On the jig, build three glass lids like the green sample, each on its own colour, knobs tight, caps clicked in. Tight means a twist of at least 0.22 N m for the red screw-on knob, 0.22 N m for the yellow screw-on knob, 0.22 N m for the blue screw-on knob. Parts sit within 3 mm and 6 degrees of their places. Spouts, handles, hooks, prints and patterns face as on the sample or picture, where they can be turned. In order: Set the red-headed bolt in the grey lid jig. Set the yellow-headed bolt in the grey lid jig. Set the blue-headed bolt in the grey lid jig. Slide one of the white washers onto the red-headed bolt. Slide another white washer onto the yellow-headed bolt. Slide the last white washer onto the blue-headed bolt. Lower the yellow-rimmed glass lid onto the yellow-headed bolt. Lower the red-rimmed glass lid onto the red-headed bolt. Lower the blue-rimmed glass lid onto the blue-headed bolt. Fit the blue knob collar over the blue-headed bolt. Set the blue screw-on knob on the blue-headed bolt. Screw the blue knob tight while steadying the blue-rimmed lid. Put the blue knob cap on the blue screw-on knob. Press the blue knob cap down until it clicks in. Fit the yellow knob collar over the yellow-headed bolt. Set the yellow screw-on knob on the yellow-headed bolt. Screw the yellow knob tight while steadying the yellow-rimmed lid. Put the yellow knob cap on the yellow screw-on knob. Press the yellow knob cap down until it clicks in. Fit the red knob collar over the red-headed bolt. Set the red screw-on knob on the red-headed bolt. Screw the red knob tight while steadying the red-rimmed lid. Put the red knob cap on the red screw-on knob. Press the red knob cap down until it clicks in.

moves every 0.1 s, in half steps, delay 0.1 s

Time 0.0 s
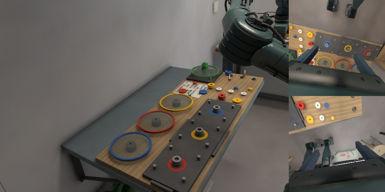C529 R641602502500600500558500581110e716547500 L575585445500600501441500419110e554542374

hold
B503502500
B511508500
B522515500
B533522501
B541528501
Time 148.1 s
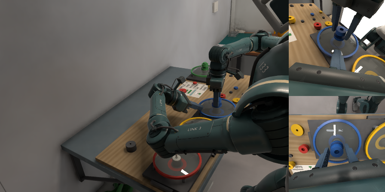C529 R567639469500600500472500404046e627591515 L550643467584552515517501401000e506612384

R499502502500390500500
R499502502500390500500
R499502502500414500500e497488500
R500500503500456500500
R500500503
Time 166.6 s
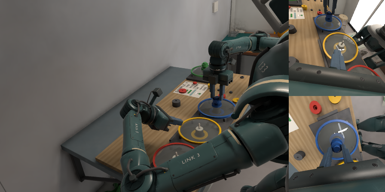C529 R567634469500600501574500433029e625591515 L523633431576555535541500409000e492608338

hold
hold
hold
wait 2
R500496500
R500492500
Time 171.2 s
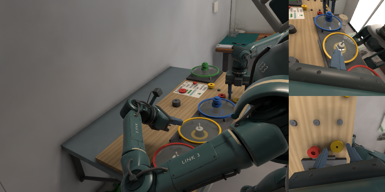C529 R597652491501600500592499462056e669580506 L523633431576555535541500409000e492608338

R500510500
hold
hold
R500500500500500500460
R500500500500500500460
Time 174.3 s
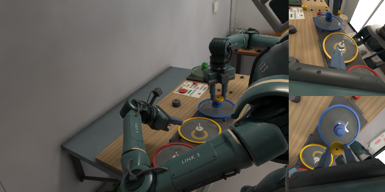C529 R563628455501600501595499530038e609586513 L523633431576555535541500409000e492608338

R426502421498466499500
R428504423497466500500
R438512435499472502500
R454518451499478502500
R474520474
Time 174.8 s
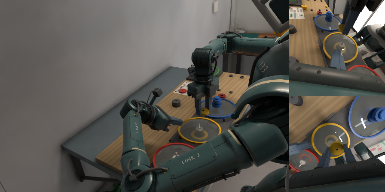C529 R545629436501600500582499557038e582584500 L523633431576555535541500409000e492608338

R490516490
hold
R500502500500500500500
hold
hold
hold
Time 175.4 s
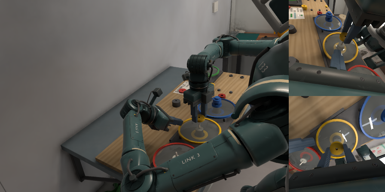C529 R541632432500600500579500561038e579586497 L523633431576555535541500409000e492608338

hold
R502500501
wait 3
R500514500
R500528500
R500536500
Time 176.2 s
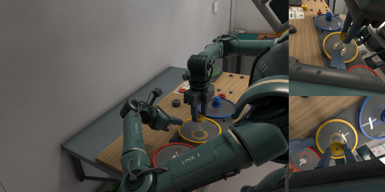C529 R541633432500600500579500561038e579586497 L523633431576555535541500409000e492608338

R500536500
R500532500
R500526500
R500514500
hold
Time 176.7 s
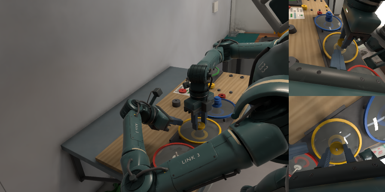C529 R541642432501600500579500561038e580591497 L523633431576555535541500409000e492608338

hold
R500502500500500500518
hold
hold
hold
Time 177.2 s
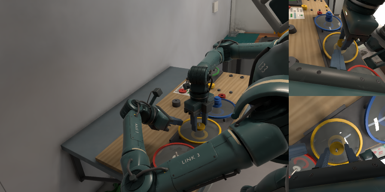C529 R541642432500600500579500561051e580591497 L523633431576555535541500409000e492608338

hold
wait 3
R500482500
R502462504
R509440521
R516434546
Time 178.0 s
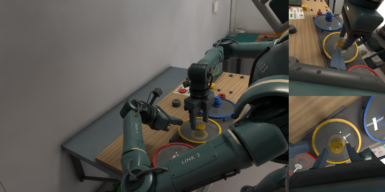C529 R542639432500600500579500561056e580589497 L523633431576555535541500409000e492608338

R527448574500502500500
R534472596500502500494
R538490604501502498500
R537498606501502498500
R538500607
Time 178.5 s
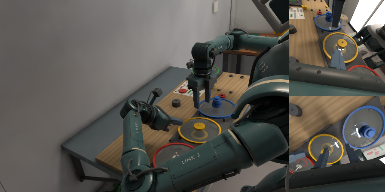C529 R548628452500600500580500560050e597583509 L523633431576555535541500409000e492608338

R538500607500502500500
R537500606
R537502606500502500500
R538502607
R538500607500504500500
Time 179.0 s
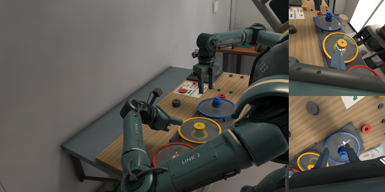C529 R558628480500600500581500559050e624583516 L523633431576555535541500409000e492608338

R537500606
R536500603
R538500604501502498500e556486494
R537502606
R535512605502502501500
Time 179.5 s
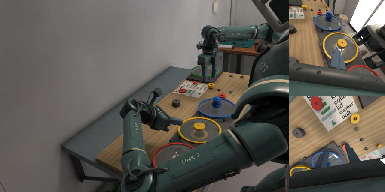C529 R568628508500600499582500557050e642581515 L523633431576555535541500409000e492608338

R534526599
R526548576500502500500
R516564549
R508558523
R502538507
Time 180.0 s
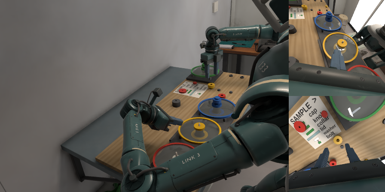C529 R575638530500600499583500556050e649582514 L523633431576555535541500409000e492608338

R500518500
hold
hold
hold
hold
R498512499
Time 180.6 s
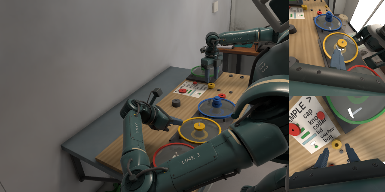C529 R576643531500600500583500556050e649583514 L523633431576555535541500409000e492608338

R498526499502498501500
R500540500
R500542500
R500534500
R499520502
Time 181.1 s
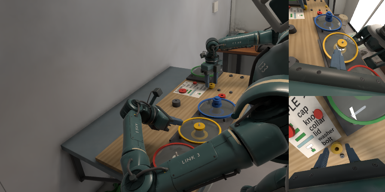C529 R576651530500600500582500557050e649585513 L523633431576555535541500409000e492608338

hold
R500502500
R500500500
R500500500500500500460
R500500500500500500460
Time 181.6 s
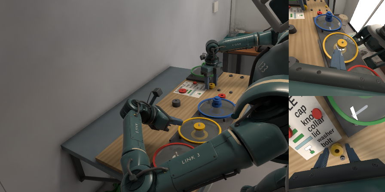C529 R575653531500600500582500557050e648586513 L523633431576555535541500409000e492608338

R500500500500500500460
R500500500500500500464
hold
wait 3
R500484500
R500466500500498500500
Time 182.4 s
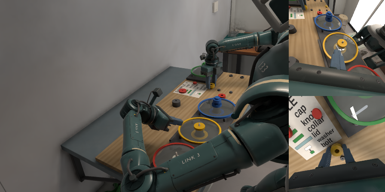C529 R575652531500600500582500557034e648586513 L523633431576555535541500409000e492608338

R498436496500486500500
R497418488500474500500
R490410470500466500500
R484416451498464499500
R476436428498462499500
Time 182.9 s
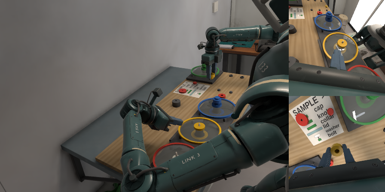C529 R574634527500600501570500571034e649582514 L523633431576555535541500409000e492608338

R469460413501460498500e472488507
R466482404501460498500e462494507
R464494400500462500500e455500507
R464502400497462500500e451506506
R464502400498462499500e441502506
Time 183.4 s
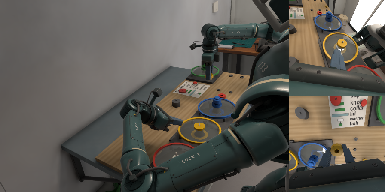C529 R566626503500600501541499591034e641580515 L523633431576555535541500409000e493608338

R464502400500462500500
R464500400500462500500
R464500400500460500500
R464502400498460499500
R464502400497462500500
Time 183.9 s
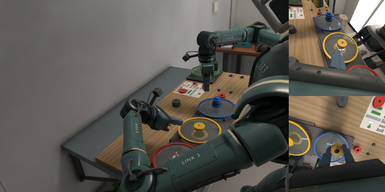C529 R557626476500600501507499600034e622582516 L523633431576555535541500409000e492608338

R464502400499462502500
R464502400500462500500
R464500400500460500500
R463502398498460499500
R465506402499462502500
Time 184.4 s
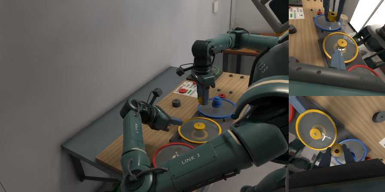C529 R547627450500600501471499596034e597583509 L523633431576555534541500409000e492608338

R469512413499468502500
R475518430499474502500
R485520459500486500500
R495516484500494500500
R500510497
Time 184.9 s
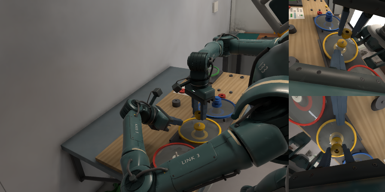C529 R541631432500600501451499587034e579585497 L523633431576555535541500409000e492608338

hold
R500500500
hold
R500500500500498500500
R499506502500488500500
R499512502500474500500
R500514500500468500500
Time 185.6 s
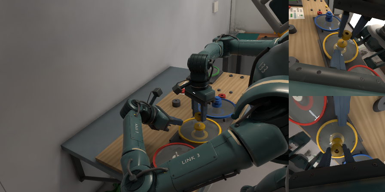C529 R541632432500600501447499585034e579585497 L523633431576555535541500409000e492608338

R500516500500466500500
R500516500500464500500
R500516500500466500500
R500516500500478500500
R500516500
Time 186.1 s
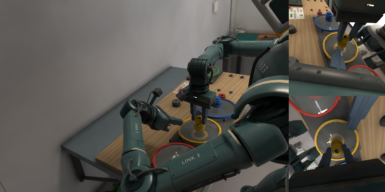C529 R541636432500600500424499565034e579587497 L523633431576555535541500409000e492608338

R500510500
hold
hold
R499506502500546500500
R499506502500592500500
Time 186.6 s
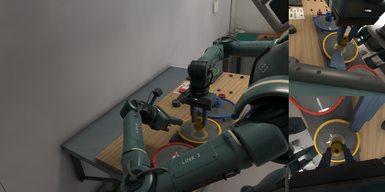C529 R541637432500600500423500564034e579588497 L523633431576555535541500409000e492608338

R499506502500614500500
R499506502502618501500
R499506502502620501500
R499506502502620501500
R499506502500620500500
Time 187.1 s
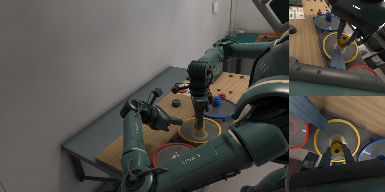C529 R541637432500600501513499599034e579590496 L523633431576555535541500409000e492608338

R499506502500620500500
R500506503502618501500
R500506503502618501500e502498501
R500506503502618501500e500488503
R500506503502620501500
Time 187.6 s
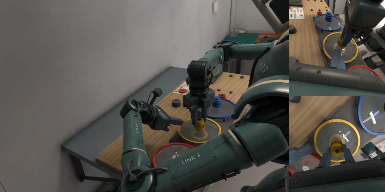C529 R541637432500600500592500539034e580592496 L523633431576555535541500409000e492608338

R500506503502618501500
R500506503500618500500
R502506501500618500500
R500506500502618501500e499492502
R500506500502618501500
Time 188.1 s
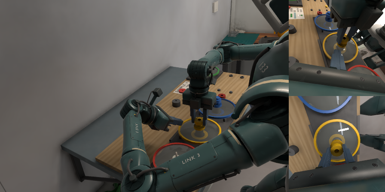C529 R541637432500600500580500440034e580593496 L523633431576555535541500409000e492608338

R500506500502618501500
R499506502500618500500
R499506502499618502500
R500506500500618503500e502502501
R500506500502620501500e499482504
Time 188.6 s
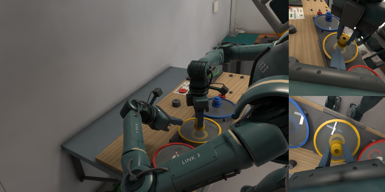C529 R541638432500600500488500401034e580593496 L523633431576555535541500409000e492608338

R500506500500618500500
R500506500500618500500
R500506500500620500500
R500506500500618500500
R500506500500618500500
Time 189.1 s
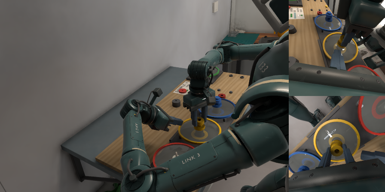C529 R541638432500600500408500460034e580592496 L523633431576555535541500409000e492608338

R500506500500612500500
R500506500500572500500
R500506500500530500500
hold
hold
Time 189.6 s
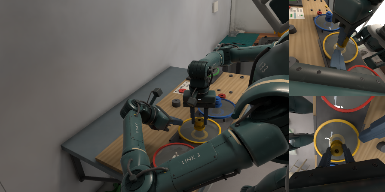C529 R541638432500600500402500522034e580595495 L523633431576555535541500409000e492608338

R500506500500500500512
hold
hold
hold
R500500500500494500500 L500502500
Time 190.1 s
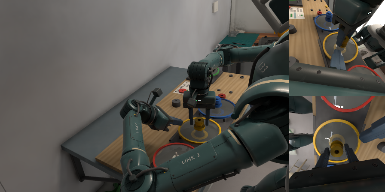C529 R541638432500600500402500522046e580596495 L523633431576555535541500409000e492608338

R500500500500454500500 L500510500
R499500502501412498500 L500522500
R500500500501390498500 L498530499500498497500
R500500500500386500500 L498532499
R500498500498384499500 L498528499500500500500
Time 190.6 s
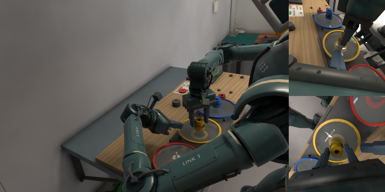C529 R541639432500600501408500461046e580594496 L523638431576554535542499409000e493610338

R500500500498384499500 L500526500
R500500500500384500500 L500520500
R500500500500386500500 L500514500
R500500500500386500500 L500512500
R500500500501384498500 L500518500
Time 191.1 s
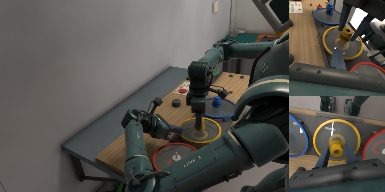C529 R541638432500600500486500401046e580590497 L523642431576554535542500409000e494612338

R500500500501384498500 L501522498
R497500500498384499500 L500526497
R497502500498386499500 L500528497
R499502502498386499500
R499500502501384498500
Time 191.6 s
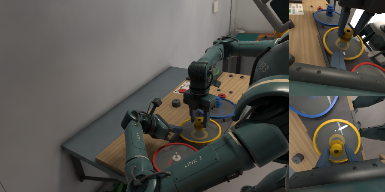C529 R541638432500600501578501438046e579588497 L523642432577553536542501409000e495612338

R497500500501384498500
R497500500500384500500
R497500500498386499500
R499500502500384497500e499482502
R497500500500386497500
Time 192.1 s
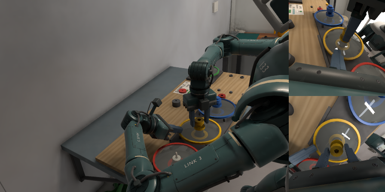C529 R541638432500600501593500536046e579585497 L523642432577552536542501409000e495613338

R497500500500386500500
R499500502500384500500
R499500502501384498500
R497500500500386497500
R497502500500384497500
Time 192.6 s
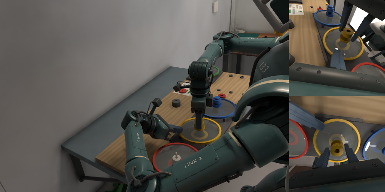C529 R541638432500600501517499599046e579582497 L523642432577552536542501409000e495613338

R499502502498384499500
R499500502500384500500
R499500502500394500500
R497500500501432498500
R497500500501474498500
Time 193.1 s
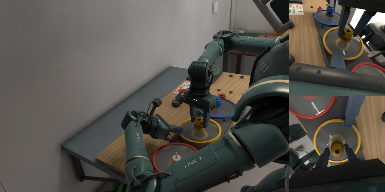C529 R541638432500600500427499568046e579581497 L523642432577552536542501409000e495613338

hold
R499502502500500500500
R499502502500500500460
R499502502500500500460
R499500502500500500460
R499500502498500499464
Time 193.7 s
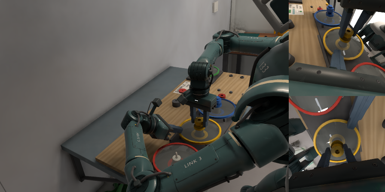C529 R541638432500600501423499564036e579581497 L523642432577552536542501409000e495613338

R497500500498508499500
R497500500500546500500
R497500500500588500500
R499500502499610502500
R499500502499614502500
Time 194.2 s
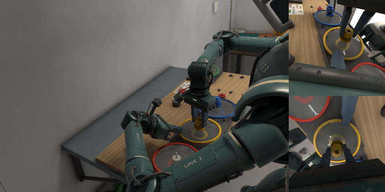C529 R541638432500600501447499585035e579582497 L523642432577552536542501409000e495613338

R499502502500614500500
R499502502500614500500
R499502502500616500500
R500502500500616500500
R500502500500616500500
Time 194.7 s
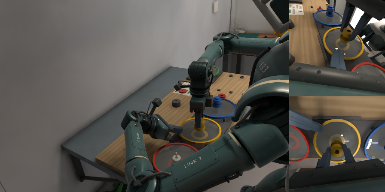C529 R541638432499600500545500589035e579583497 L523642432577552536542501409000e495613338

R500502500500616500500
R500502500498616499500
R500502500498616499500
R500502500498614499500
R500502500500614500500
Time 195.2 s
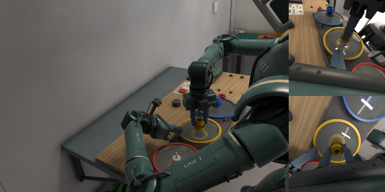C529 R541638432499600501600501506035e579586497 L523642432577552536542501409000e495613338

R500502500500614500500
R498502499500616500500
R498502499497616500500
R498502499497614500500
R498502499499614502500
